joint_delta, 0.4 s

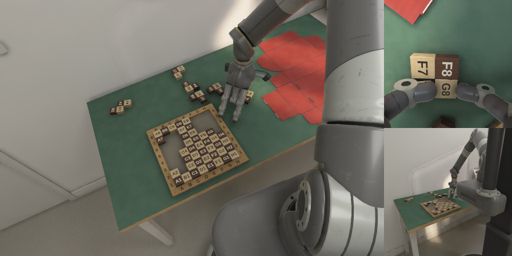R joints 33 59 27 95 -49 42 -128, 611 -123 16, -1 2 -100, -67 75 3, 22, tips 0 -26 158, 30 119 162, 0 19 160, -30 117 164. Torso joints 818. Base. Camera 43 188 775, 55 -9 -83, -33 -94 -12

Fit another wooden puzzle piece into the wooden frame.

R507472511512507518492485t500506497i500505495m500490495r500507494
